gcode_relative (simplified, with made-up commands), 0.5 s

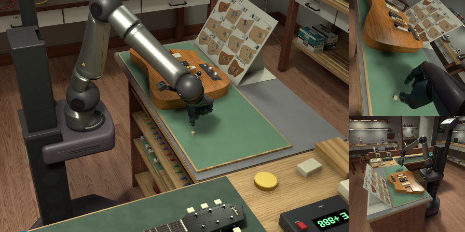R 392 -208 926, 3 3 -100, 70 71 4, 11, tips 15 29 124, 16 66 125, 7 43 75, -10 40 66, -21 39 60. Base. Camera -184 -1321 1831, 33 74 -58, 92 -39 2

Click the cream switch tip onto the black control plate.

G91 G1 X-3.7 Y-5.6 Z-3.3 A0.0 B0.0 C0.0 S11.0
